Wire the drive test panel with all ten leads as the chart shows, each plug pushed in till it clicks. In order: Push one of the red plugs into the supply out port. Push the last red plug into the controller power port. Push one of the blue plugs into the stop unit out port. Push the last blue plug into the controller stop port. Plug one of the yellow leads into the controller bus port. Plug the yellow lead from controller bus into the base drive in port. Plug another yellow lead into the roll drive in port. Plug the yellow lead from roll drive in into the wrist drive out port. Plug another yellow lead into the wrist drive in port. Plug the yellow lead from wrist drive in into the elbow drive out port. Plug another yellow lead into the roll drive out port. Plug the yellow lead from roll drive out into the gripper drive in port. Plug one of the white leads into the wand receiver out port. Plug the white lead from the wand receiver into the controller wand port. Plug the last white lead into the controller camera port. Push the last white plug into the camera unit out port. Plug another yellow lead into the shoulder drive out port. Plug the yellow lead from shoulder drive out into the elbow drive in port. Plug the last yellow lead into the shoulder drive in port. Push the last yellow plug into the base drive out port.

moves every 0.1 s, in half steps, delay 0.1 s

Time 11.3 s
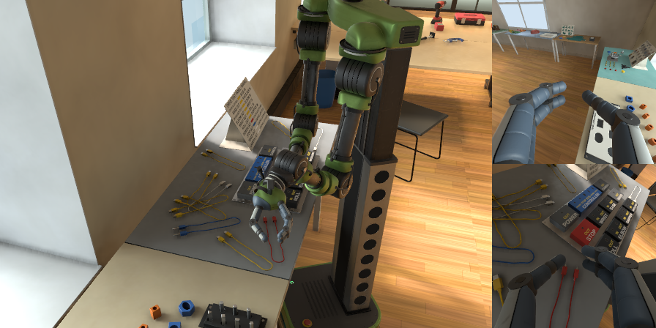C533 R516785635494568573589470535023t500479645i512520646m488520646e563732682 L516700470503535406400508500024t500521645i512480646m488480646e576731575

R501612497
R500612500498498501500
R500600500
R503576501
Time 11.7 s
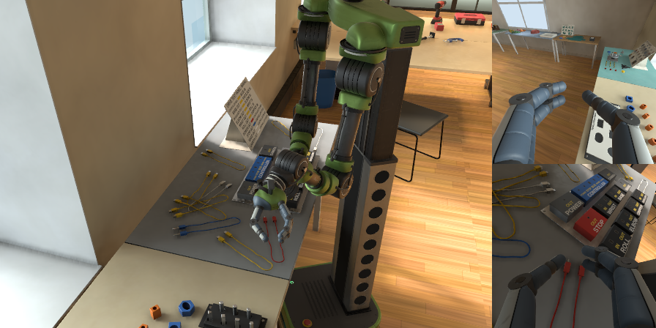C533 R516801634493568573589470535023t500479645i512520646m488520646e562731677 L516700470503535406400508500024t500521645i512480646m488480646e576731575

R503554501
R504530502
hold
R501504502
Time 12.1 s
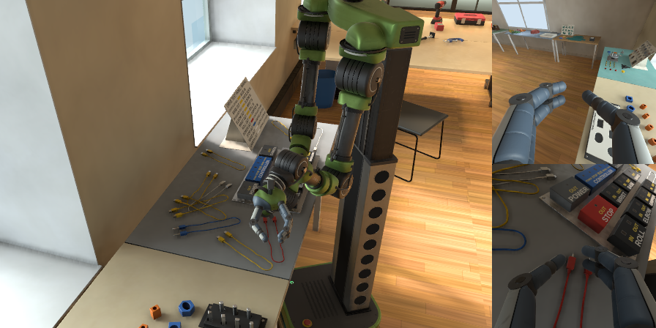C533 R517812634493568573589471536023t500479645i512520646m488520646e560730673 L516700470503535406400508500024t500521645i512480646m488480646e576731575

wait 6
R501500502
hold
hold
hold
